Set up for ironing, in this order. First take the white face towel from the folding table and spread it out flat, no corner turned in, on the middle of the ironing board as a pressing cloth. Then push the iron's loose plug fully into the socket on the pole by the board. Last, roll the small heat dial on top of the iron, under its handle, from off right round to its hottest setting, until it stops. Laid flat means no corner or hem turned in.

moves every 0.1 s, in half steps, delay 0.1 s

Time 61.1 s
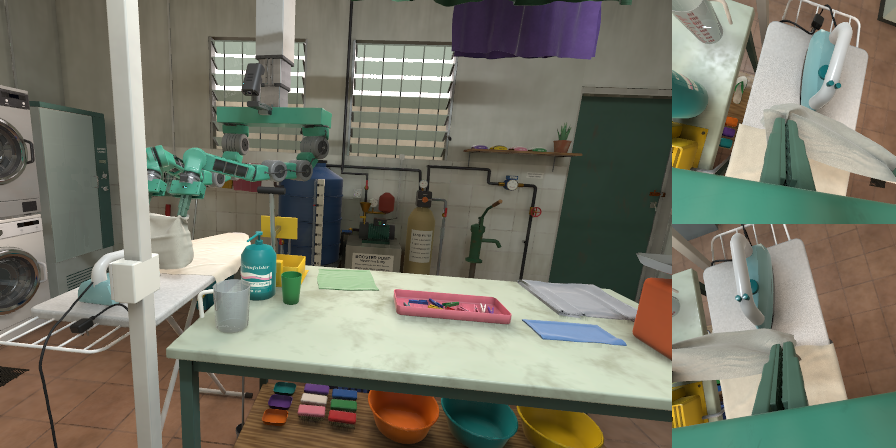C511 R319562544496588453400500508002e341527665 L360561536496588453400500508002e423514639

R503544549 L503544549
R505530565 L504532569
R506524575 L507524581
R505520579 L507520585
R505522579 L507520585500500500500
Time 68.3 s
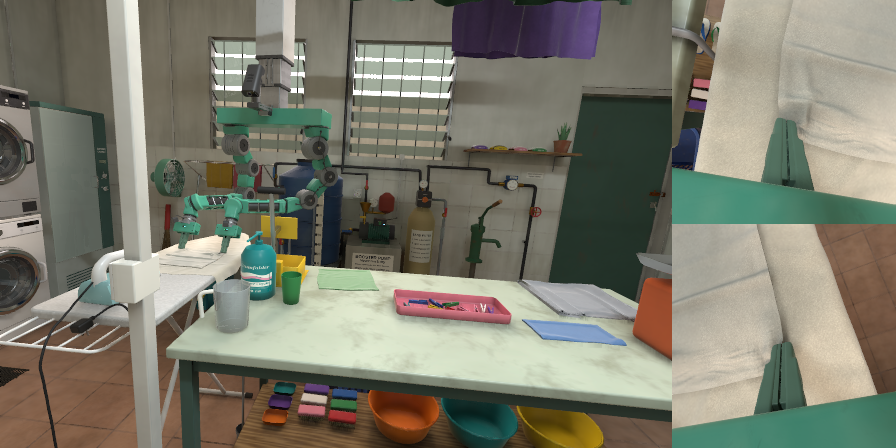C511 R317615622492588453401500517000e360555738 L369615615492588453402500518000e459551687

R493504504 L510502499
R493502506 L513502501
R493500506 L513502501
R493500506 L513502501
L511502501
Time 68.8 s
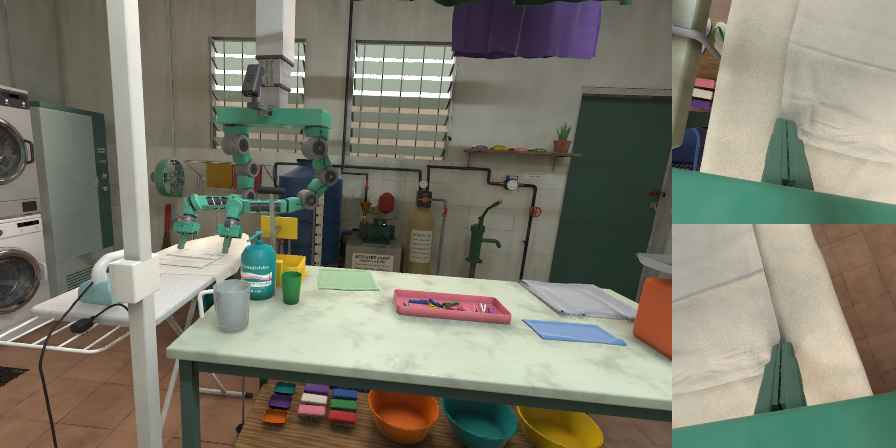C511 R315615623492588453401500517000e361558738 L372615615492588453401500517000e461551688

R498500501 L510502499
hold
hold
hold
R500480500500504500500 L504480501
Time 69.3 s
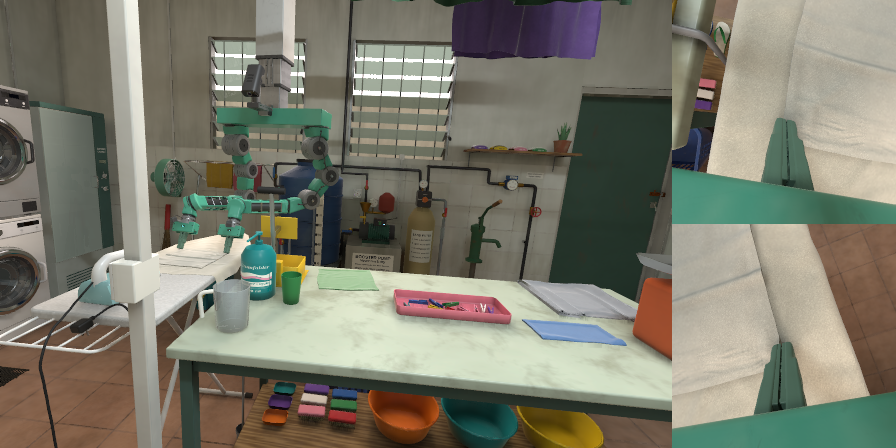C511 R315615623491588453401500517000e361559738 L373615615492588453401500517000e462551688

R502458501500508500500 L511454501
R511444501 L519424501
R522448504500504500500 L528410505
R530448504 L535398507
R535452505500502500510 L541398507
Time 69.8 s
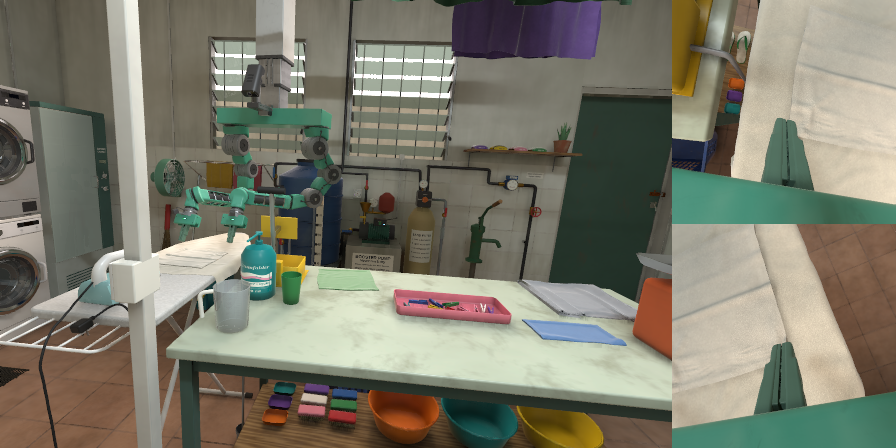C511 R318603624489588453402500522000e361557741 L379597616492588453401500517000e467548691

R535454505500500500506 L547400506500502500500
R534458510502502499509 L557406503500502500510
R532464512502504499500 L570416500500504500508
R533470514502506499516 L582424496499506498513e542492534
R531482516504506499500 L592436494498506499500
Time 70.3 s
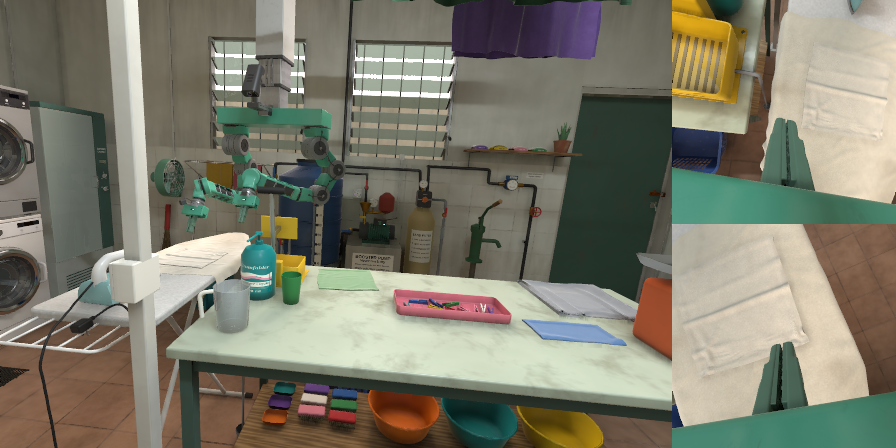C511 R327593626488588454403500524005e359555745 L394574617490588453402500520007e476544697

R529486517503508497519 L593446491498506501512
R528486517503508497500 L597450490498508501500
R528490519504510499511 L599450490498508499518
R528490519504510499500 L601450489498508499500
R528490517504508499511 L598450488498508499510
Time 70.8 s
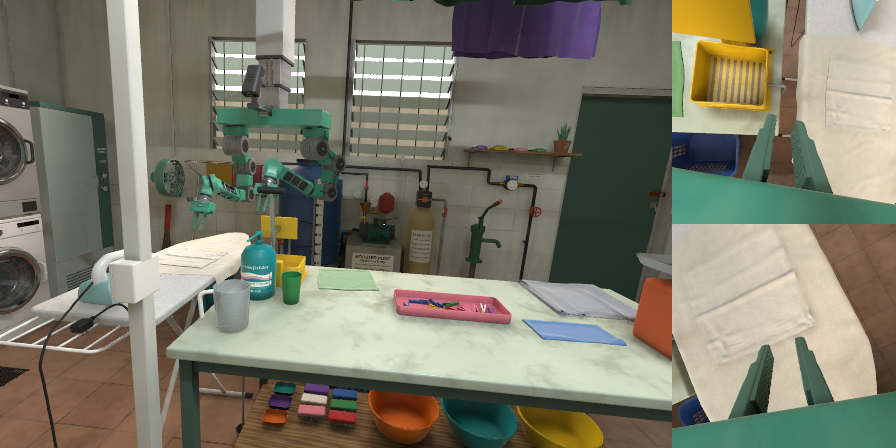C511 R334590631486590458405500531032e357554749 L418561614486587452404500527025e485540711

R528488517502508499500 L599452490498508501500
R528490517504508499511 L599450490498508501508
R528490517504508499500 L597452490498508499500
R525490516504508499507 L591454490498508499504
R521492515502508499500 L576462492498506499500
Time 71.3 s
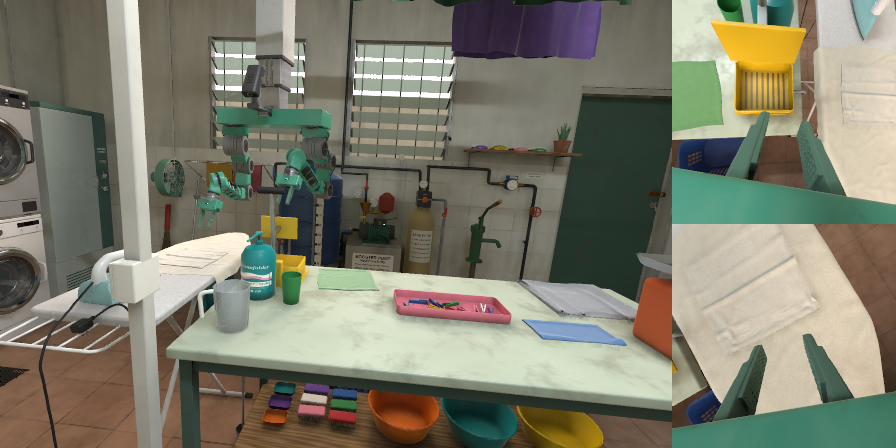C511 R341587635484591462407500538052e354552751 L442549612482586452406500534040e476540723

R516494512502506499500 L556472493498504501500
L532484495
R502498501
hold
hold
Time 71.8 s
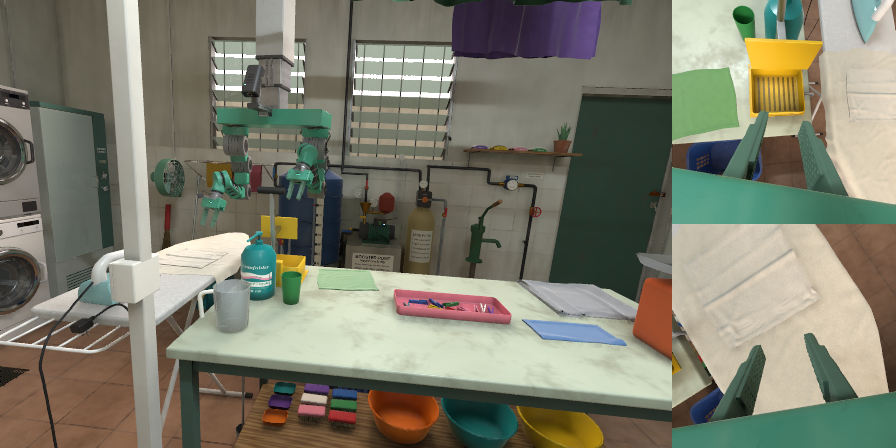C511 R343586637483591463408500540052e353552752 L450545611481585451407500536040e470540723

hold
hold
R500494500 L500496500
R500486500e500486500 L500486500e501490496
R500472500e500472500 L500472500e501476496
R500462500e500460500 L500462500e501464498
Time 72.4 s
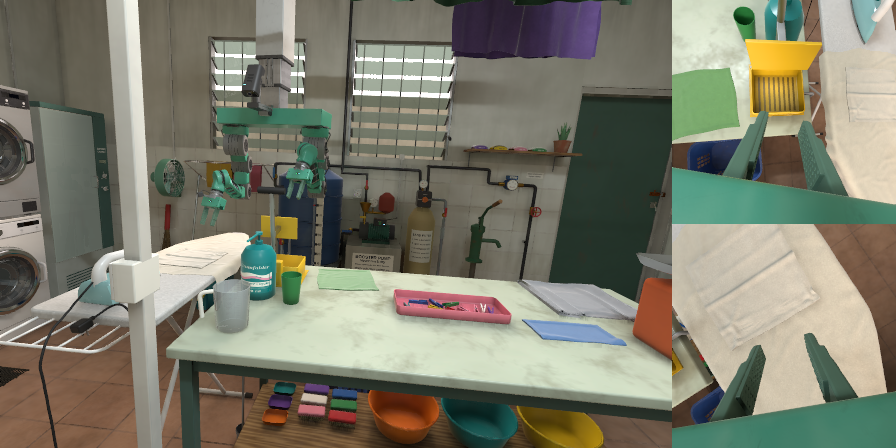C511 R343583637483591463408500540052e353549752 L450542611481585451407500536040e470538722

R500452500e499458498 L500454500e501458496
R500448500e501458496 L500448500e500456494
R499450498e499458498 L500450500e501456496
R500456500e499456498 L500456500e500456500
R500460500e500456500 L500458500e500456500
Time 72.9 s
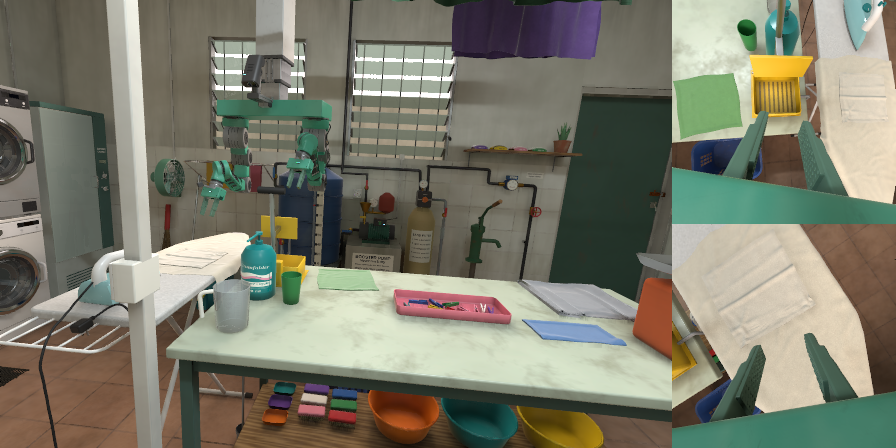C511 R343571637483591463408500540052e353539752 L450530611481585451407500536040e470527721

R500458500e500456500 L500456500e500456500
R500458500e500456500 L500458500e500456500
R500456500e500456500 L500456500e500456500
R500458500e500456500 L500458500e500456500
R502454499e500456500 L500454500e502456499
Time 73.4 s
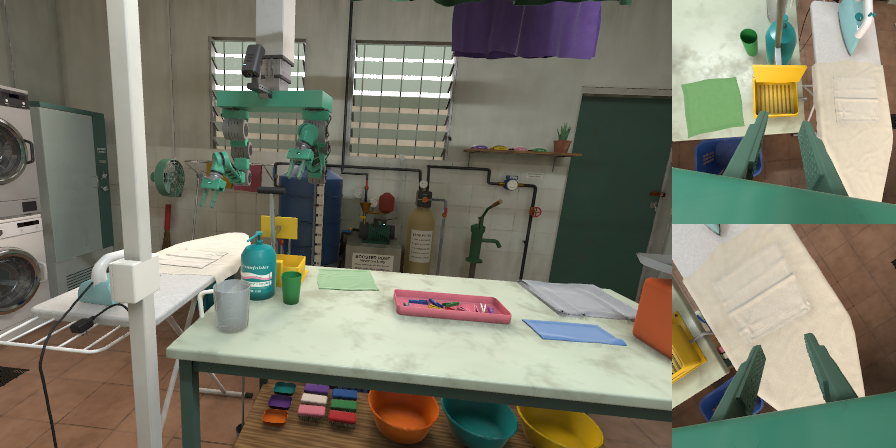C511 R343562637483591463408500540052e353530752 L450520611481585451407500536040e470519721

R500458500e500456500 L500458500e500456500
R500456500e500456500 L500456500e500456500
R500456500e500456500 L500456500e500454500
R500456500e500456500 L500458500e500456500
R500458500e500456500 L500458500e500456500
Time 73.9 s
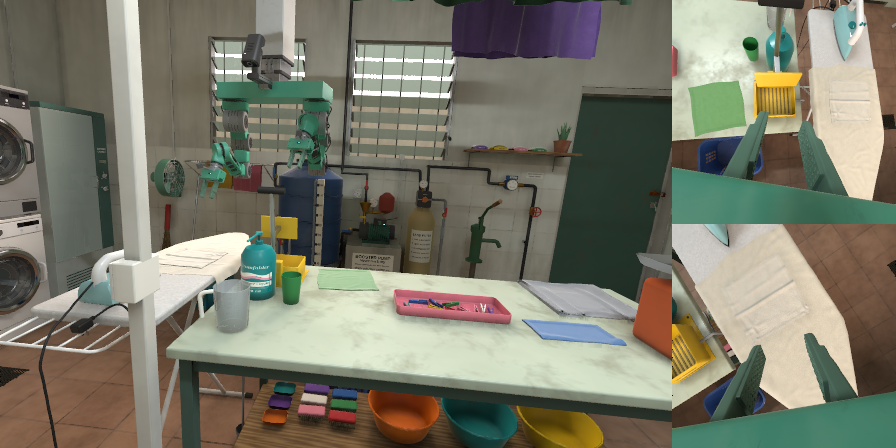C511 R343549637483591463408500540052e353517752 L450508611481585451407500536040e470505721

R500456500e500456500 L500456500e501456498
R500456500e500456500 L500454500e501456498
R500456500e500456500 L500456500e502456499
R500458500e500456500 L500458500e500456500
R500458500e500456500 L500460500e500456500
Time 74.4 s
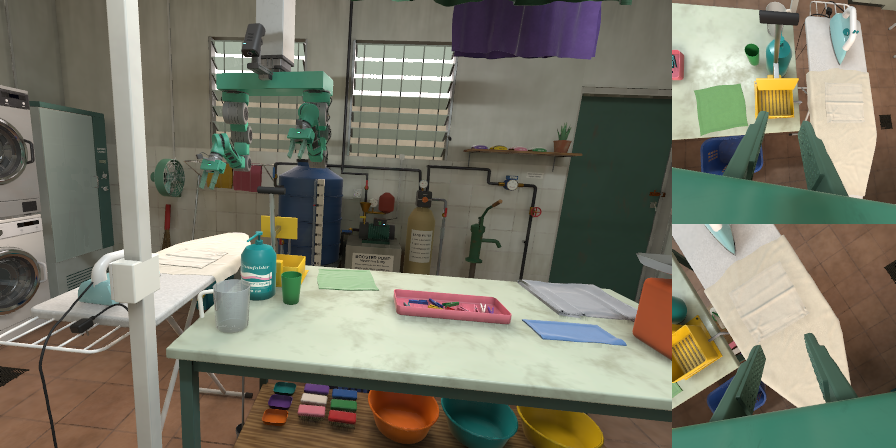C511 R343538637483591463408500540052e353506752 L450497611481585451407500536040e470494721

R500464500e501458502 L500464500e501458502
R500472500e501460504 L500470500e502460506
R500484500e501474502 L500482500e501474504
R500492500
hold
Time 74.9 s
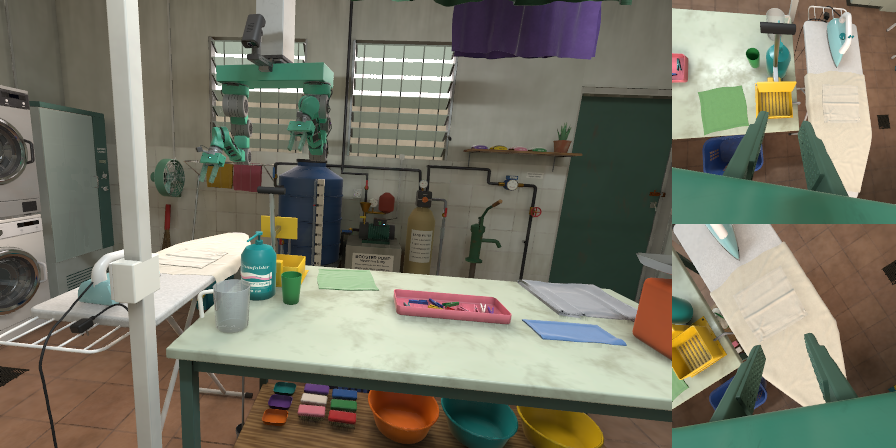C511 R343533637483591463408500540052e353498752 L450492611481585451407500536040e470487722

hold
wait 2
B501500500
B504501500
B510501501
B517502501
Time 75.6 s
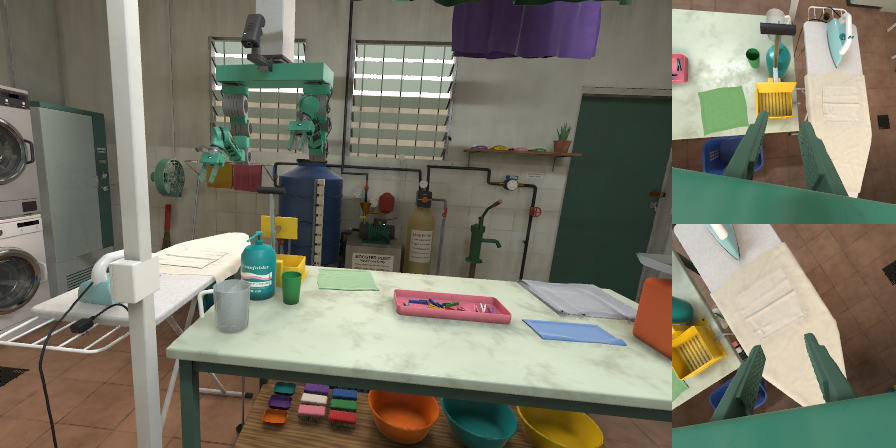C511 R343533635483591463408500540052e353498750 L450491609481585451407500536040e470487720

B524503501
B530505502
B536505502
B541506502
B547506503
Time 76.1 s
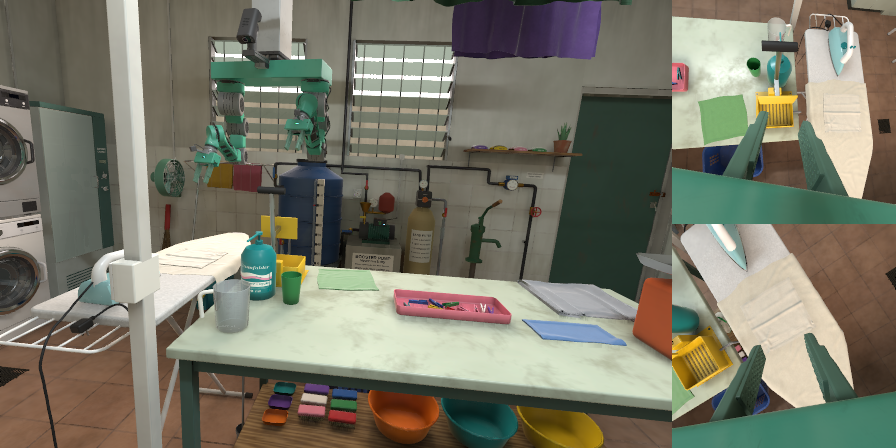C511 R341533621484591463408500540052e351498738 L448491595481585451406500535040e468487709

B552507504
B556508503
L500500500 B560509503
B564509504
B567509504
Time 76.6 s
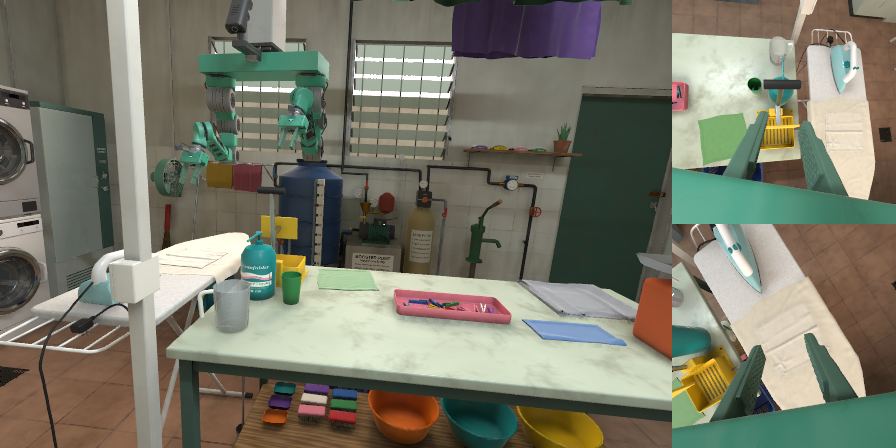C511 R339532587484591462408500538052e346498702 L446491563482585451406500534040e464487675

B569509504
B572510504
B574511505
B575511505
B575511504
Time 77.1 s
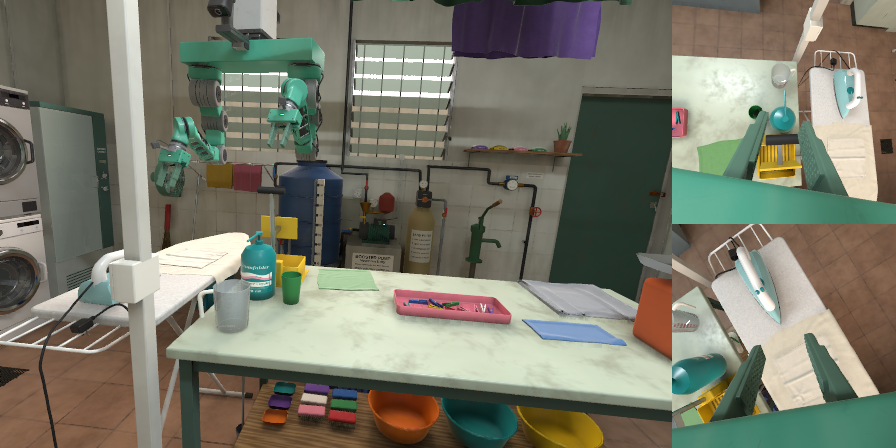C511 R336532547485591462407500537052e342498663 L444491526483585450405500532040e460487638

B574510504
B575510504
B573510505
B571510505
B570510504
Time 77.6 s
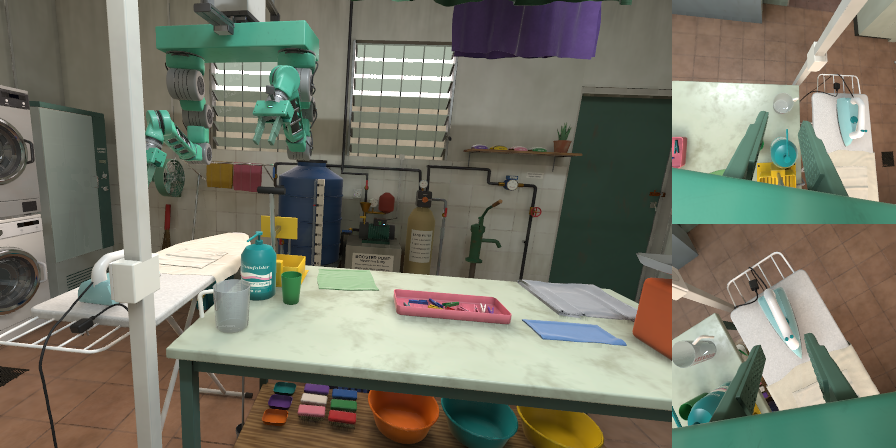C511 R334532508485591462406500535052e338498623 L442491488484585450405500531040e456487600

B567510504
B564509504
B560508504
B556507503
B551507503
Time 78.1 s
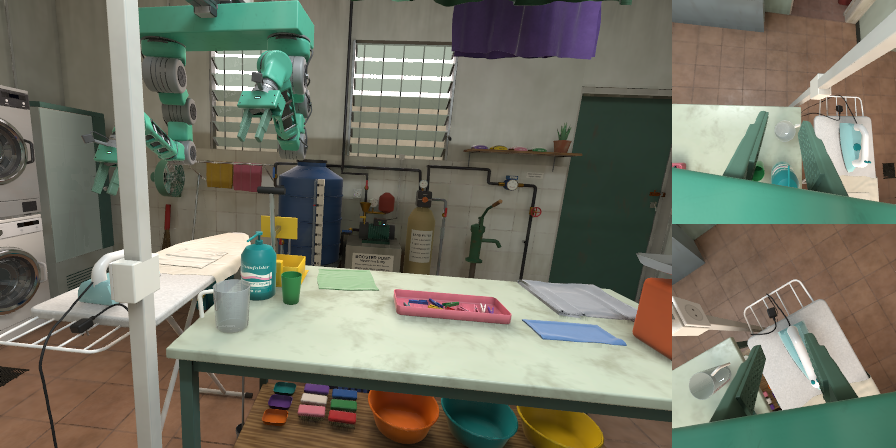C511 R332532476486591462406500534052e335498595 L441491458484585450404500530040e454487573

B546507502
B541506502
B536505502
B529504502
B523503502
